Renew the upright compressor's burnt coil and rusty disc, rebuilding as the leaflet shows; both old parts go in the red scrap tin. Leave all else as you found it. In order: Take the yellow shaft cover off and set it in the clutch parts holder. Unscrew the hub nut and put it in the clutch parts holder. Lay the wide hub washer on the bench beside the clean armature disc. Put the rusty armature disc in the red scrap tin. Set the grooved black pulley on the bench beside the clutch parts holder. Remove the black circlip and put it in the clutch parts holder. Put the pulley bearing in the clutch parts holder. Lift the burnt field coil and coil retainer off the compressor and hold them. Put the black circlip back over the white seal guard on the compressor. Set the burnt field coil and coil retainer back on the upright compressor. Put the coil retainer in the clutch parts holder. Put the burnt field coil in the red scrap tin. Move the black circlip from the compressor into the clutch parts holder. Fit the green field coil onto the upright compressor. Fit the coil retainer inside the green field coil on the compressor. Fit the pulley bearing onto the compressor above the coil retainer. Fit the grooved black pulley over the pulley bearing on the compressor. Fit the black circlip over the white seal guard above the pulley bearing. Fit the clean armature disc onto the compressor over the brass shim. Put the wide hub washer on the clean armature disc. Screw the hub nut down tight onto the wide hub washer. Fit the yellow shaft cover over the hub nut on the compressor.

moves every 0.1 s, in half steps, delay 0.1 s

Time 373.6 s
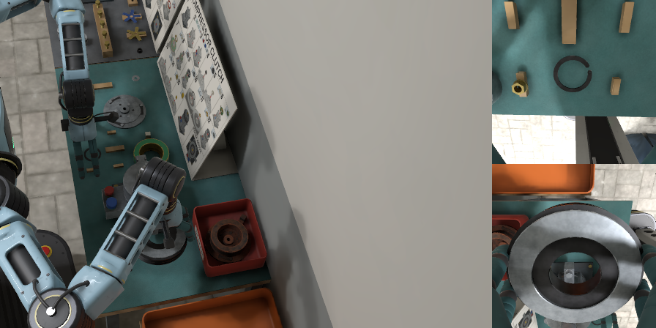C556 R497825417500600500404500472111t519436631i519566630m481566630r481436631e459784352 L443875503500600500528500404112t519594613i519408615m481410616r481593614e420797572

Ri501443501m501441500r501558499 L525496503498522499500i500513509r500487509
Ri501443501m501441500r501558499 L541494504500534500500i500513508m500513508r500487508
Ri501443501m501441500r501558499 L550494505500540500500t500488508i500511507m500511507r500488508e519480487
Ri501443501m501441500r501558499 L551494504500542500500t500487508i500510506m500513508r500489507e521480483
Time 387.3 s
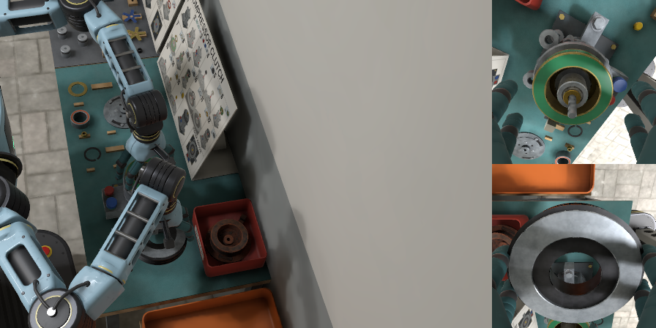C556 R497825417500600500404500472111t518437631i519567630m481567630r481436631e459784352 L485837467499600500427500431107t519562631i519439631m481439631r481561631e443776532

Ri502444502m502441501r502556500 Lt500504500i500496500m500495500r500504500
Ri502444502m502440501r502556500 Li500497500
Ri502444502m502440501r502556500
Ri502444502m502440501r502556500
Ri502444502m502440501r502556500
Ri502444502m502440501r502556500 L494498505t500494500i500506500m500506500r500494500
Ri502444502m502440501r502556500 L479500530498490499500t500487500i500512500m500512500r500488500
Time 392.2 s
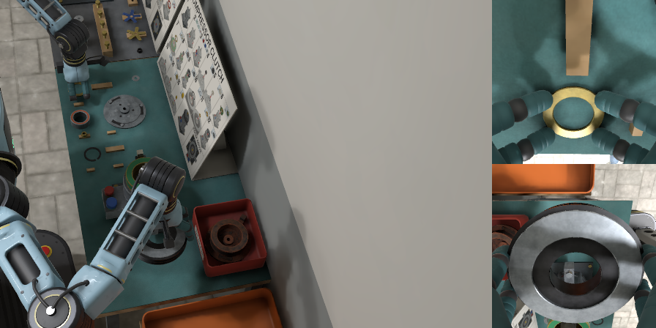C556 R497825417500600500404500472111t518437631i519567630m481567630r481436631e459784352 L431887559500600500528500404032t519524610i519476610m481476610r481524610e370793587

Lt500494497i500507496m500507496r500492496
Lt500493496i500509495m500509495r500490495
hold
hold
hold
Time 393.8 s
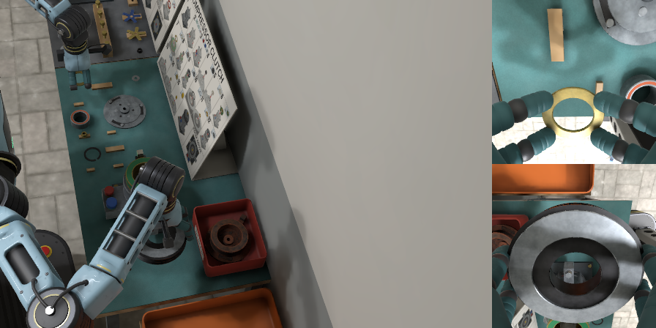C556 R496824417500600500404500472111t518437631i519567630m481567630r481436631e459784352 L434868552500600500524500403030t519522609i519476609m481476609r481522609e368791587

L554438401499516502500
L555440400498518499500
L555438400498518499500e622464473
L556438398498516499500
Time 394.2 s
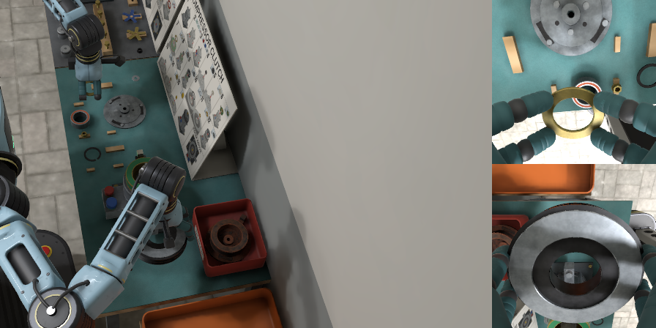C556 R497825417500600500404500472111t518437631i519567630m481567630r481436631e459784352 L446856533500600501513501401030t519522609i519476609m481476609r481522609e393785585

L556438398498516499500
L556440398498516499500
L556440398498518499500
L555438400498518499500
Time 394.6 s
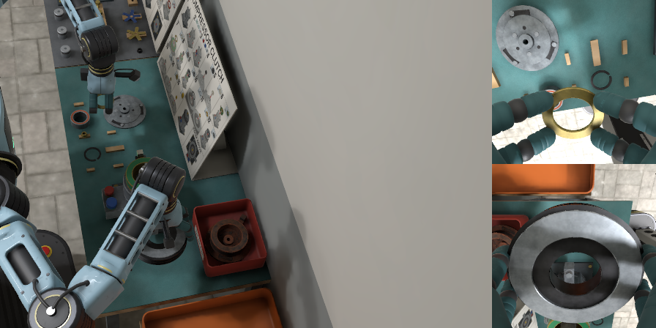C556 R497825417500600500404500472111t518437631i519567630m481567630r481436631e459784352 L456846517500600501505501400030t519522609i519476609m481476609r481522609e408780579

L555438400498516499500e587468424
L555438400498516499500e579468418
L555440400498516499500e573468409
L555438400497516498500
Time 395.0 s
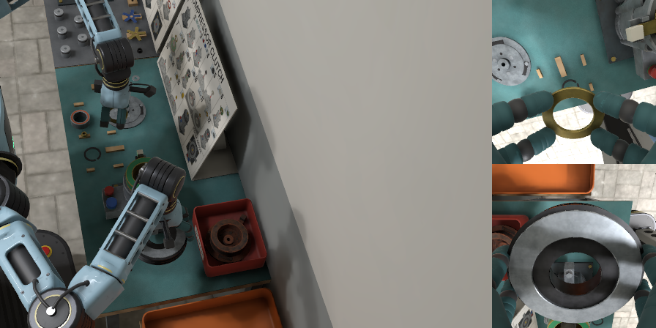C556 R497825417500600500404500472111t518437631i519567630m481567630r481436631e459783352 L468834497499600501493501400030t519522609i519476609m481476609r481522609e428773562

L555440400497516498500
L557440401497518498500
L556452402498518499500
L552472407500516497500
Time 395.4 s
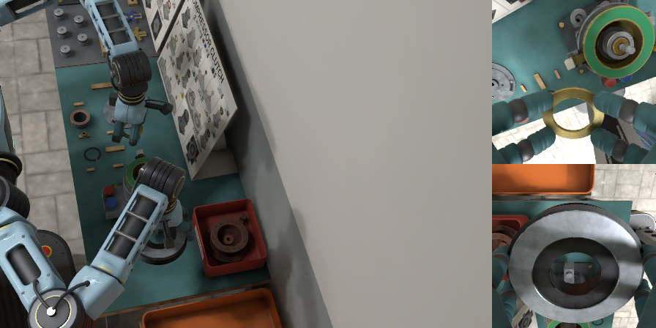C556 R497825417500600500404500472111t518437631i519567630m481567630r481436631e459783352 L478824480499600500483500401030t519522609i519476609m481476609r481522609e438770544

L542504422500512497500
L531542446498508496500
L518570471
L507586490
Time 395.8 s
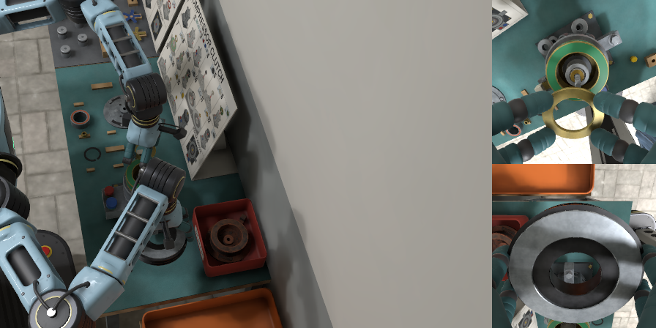C556 R497825417500600500404500472111t518437631i519567630m481567630r481436631e459783352 L485827468499600501477500403030t519522609i519476609m481476609r481522609e442771533

L502584501500502497500
L498574503
L498552503
hold
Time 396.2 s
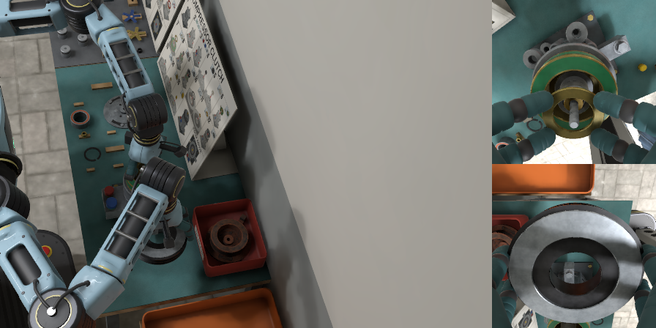C556 R497825417500600500404500472111t518437631i519567630m481567630r481436631e459783352 L486841468499600500476500403030t519522609i519476609m481476609r481522609e444778531

hold
L495500504
Rt500539503r500554500
hold
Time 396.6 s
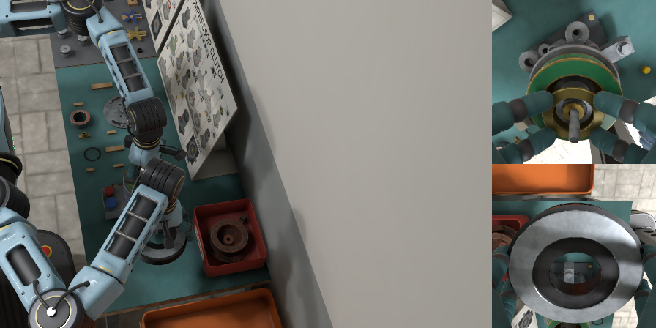C556 R497825417500600500404500472111t518437631i519567630m481567630r481436631e459783352 L485844468500600500476500403030t519522609i519476609m481476609r481522609e444780532

L497498500
L497500500
L497506500
L497514500
L497516500
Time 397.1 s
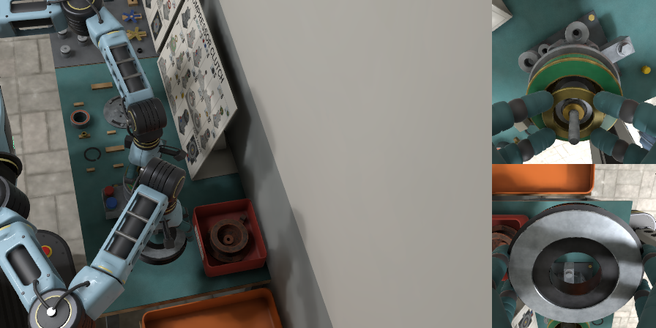C556 R497825417500600500404500472111t519437631i519567630m481567630r481436631e459783352 L486844468500600500476500403030t519522609i519476609m481476609r481522609e444780532

hold
hold
hold
L496498502
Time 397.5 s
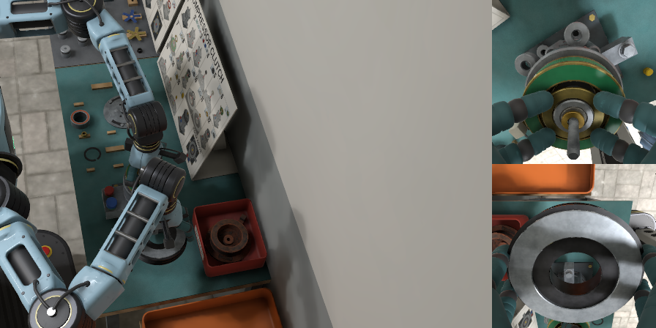C556 R497825417500600500404500472111t519437631i519567630m481567630r481436631e459783352 L486846467500600500476500403030t519522609i519476609m481476609r481522609e444781531

hold
Lt500495498i500508497m500508497r500492497
Lt500499501i500503500m500503500r500498500
Lt500505504i500497504m500497504r500504504
Lt500507504i500494504m500494504r500507504
L496498502500498500500t500507504i500493504m500493504r500507504
L496502502t500506503i500494503m500493503r500507503
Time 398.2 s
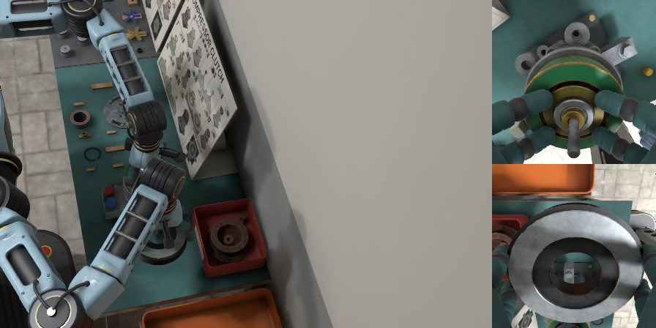C556 R497825417500600500404500472111t519437631i519567630m481567630r481436631e459783352 L486846467500600500476500403034t519525611i519475611m481475611r481524611e444781531

L495488504500500500500t500505503i500495503r500506503
L494462505m500496502r500505502
L490434515500498500500i500498501m500498501r500502501
L479414530500494500500t500499499i500501499m500500499r500499499
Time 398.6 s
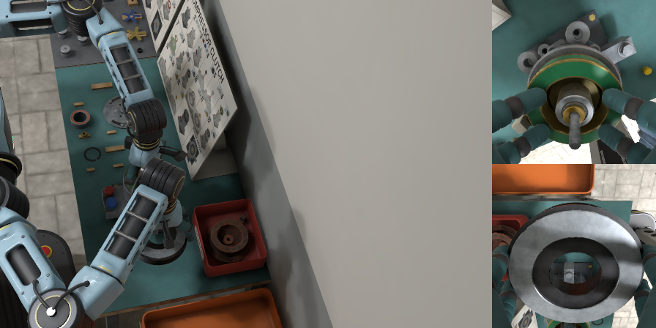C556 R497825417500600500404500472111t519437631i519567630m481567630r481436631e459783352 L486842468500600500477500403046t519531615i519469615m481470614r481531615e443778533

L466424549500490500500m500501499
L454452570500486500500
L446492584500482500500t500499499
L440532593500480503500e462502590
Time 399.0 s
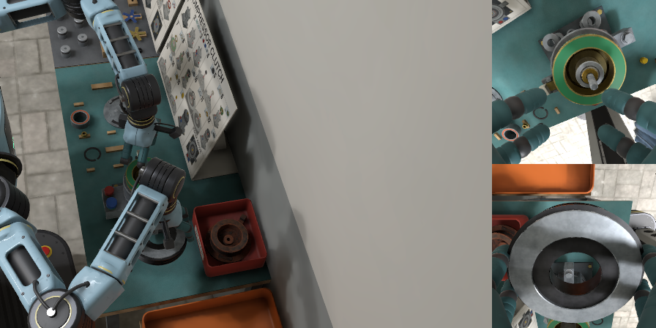C556 R497825417500600500404500472111t519437631i519567630m481567630r481436631e459783352 L481831475501600500481500402044t519530614i519470614m481470614r481530614e440773541

L438558596500478503500
L438570596500478503500
L436572595502478501500
L436574595502480501500
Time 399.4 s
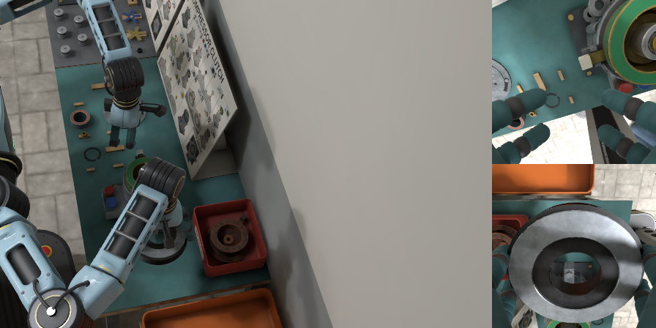C556 R497825417500600500404500472111t519437631i519567630m481567630r481436631e459783352 L471839491501600500494500400043t519529613i519470614m481470614r481529614e432775557

L436574595502480501500
L438574596499480502500
L438574596499478502500
L438572596502478501500
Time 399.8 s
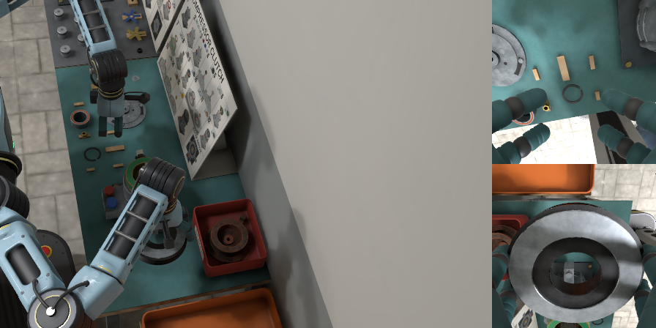C556 R497825417500600500404500472111t519437631i519567630m481567630r481436631e459783352 L461852507500600500507500400043t519529613i519470614m481470614r481529614e421780571

L438574593502480501500e416528554
L439574591502480501500e414528547
Ri501443502m501439500r501553501 L441580588500482500500e418530538
L446586582502482501500
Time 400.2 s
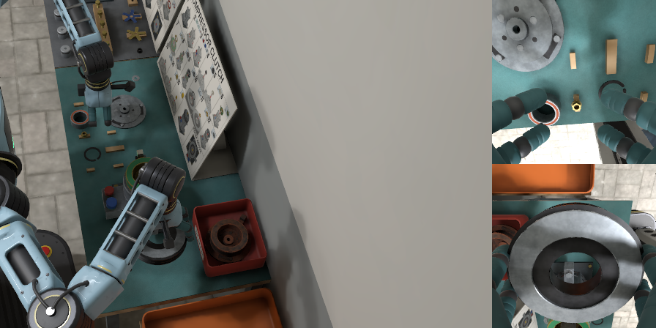C556 R497825417500600500404500472111t519437631i519567630m481567630r481436631e459784352 L450866524500600499519499402043t519529613i519470614m481470614r481529614e405786581

L458574563502486501500
L475546536
L490518515501498498500
L496502502
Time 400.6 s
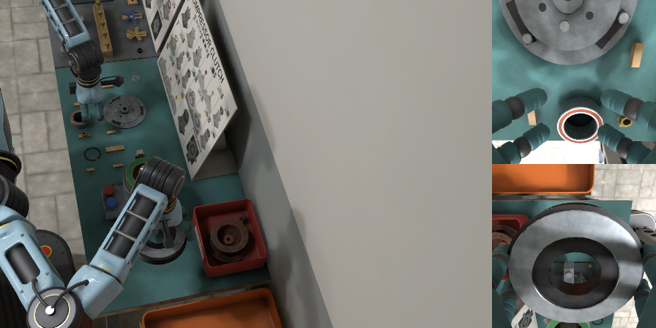C556 R497825417500600500404500472111t519437631i519567630m481567630r481436631e459783352 L442879535499600499528500404043t519529613i519470614m481470614r481529614e395791585

hold
hold
hold
hold
L500500500
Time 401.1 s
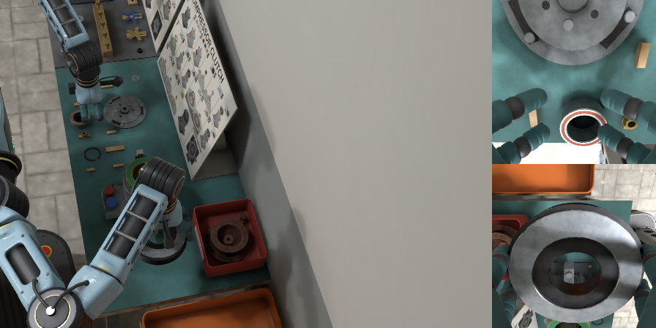C556 R497825417500600500404500472111t519437631i519567630m481567630r481436631e459783352 L442879535500600500528500404043t519529613i519470614m481470614r481529614e394791585

hold
hold
hold
L497472500
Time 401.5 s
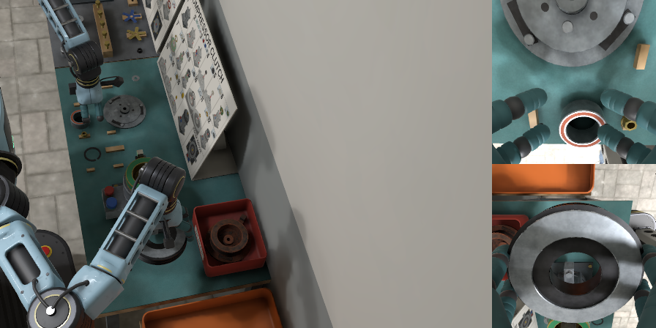C556 R497825417500600500404500472111t519437631i519567630m481567630r481436631e459783352 L443879535500600500528500404043t519529613i519470614m481470614r481529614e394791585

L497446500
L497426500
L497428500
L497448500
